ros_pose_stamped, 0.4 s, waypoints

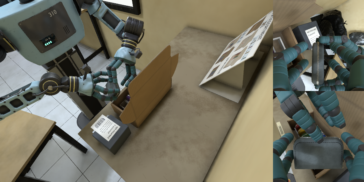R 442 -3 203, 43 74 -51, 86 -50 0, 84, tips 19 -52 132, 19 48 133, -19 54 132, -19 -55 133. L 469 22 222, 21 -79 -58, -35 -62 70, 37, tips 19 27 131, 19 -27 131, -19 -27 131, -19 28 131. Base. Camera 839 -195 659, -50 39 -78, 75 65 -16
right_pose: {position: {x: 0.4418, y: -0.0029, z: 0.2029}, orientation: {x: -0.754, y: -0.434, z: -0.428, w: 0.245}}
right_gripper: {position: 0.0839}
right_thumb: {thumb_x: 0.0186, thumb_y: -0.0519, thumb_z: 0.1325}
right_index: {index_x: 0.0186, index_y: 0.0482, index_z: 0.1335}
right_middle: {middle_x: -0.0186, middle_y: 0.0541, middle_z: 0.1323}
right_ring: {ring_x: -0.0186, ring_y: -0.0546, ring_z: 0.1326}
left_pose: {position: {x: 0.4691, y: 0.0218, z: 0.2224}, orientation: {x: 0.882, y: -0.117, z: 0.174, w: 0.423}}
left_gripper: {position: 0.0374}
left_thumb: {thumb_x: 0.0186, thumb_y: 0.0271, thumb_z: 0.1312}
left_index: {index_x: 0.0186, index_y: -0.0265, index_z: 0.1314}
left_middle: {middle_x: -0.0186, middle_y: -0.0272, middle_z: 0.1313}
left_ring: {ring_x: -0.0186, ring_y: 0.0277, ring_z: 0.1311}
base: {forward: 0.0000, left: 0.0000, turn_left: 0.000}

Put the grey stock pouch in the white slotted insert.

right_pose: {position: {x: 0.4418, y: -0.0030, z: 0.2030}, orientation: {x: -0.754, y: -0.434, z: -0.428, w: 0.245}}
right_gripper: {position: 0.0840}
right_thumb: {thumb_x: 0.0186, thumb_y: -0.0522, thumb_z: 0.1324}
right_index: {index_x: 0.0186, index_y: 0.0483, index_z: 0.1334}
right_middle: {middle_x: -0.0186, middle_y: 0.0473, middle_z: 0.1334}
right_ring: {ring_x: -0.0186, ring_y: -0.0493, ring_z: 0.1336}
left_pose: {position: {x: 0.4613, y: 0.0096, z: 0.2087}, orientation: {x: 0.882, y: -0.117, z: 0.174, w: 0.423}}
left_gripper: {position: 0.0127}
left_thumb: {thumb_x: 0.0186, thumb_y: 0.0155, thumb_z: 0.1312}
left_index: {index_x: 0.0186, index_y: -0.0137, index_z: 0.1305}
left_middle: {middle_x: -0.0186, middle_y: -0.0155, middle_z: 0.1306}
left_ring: {ring_x: -0.0186, ring_y: 0.0159, ring_z: 0.1311}
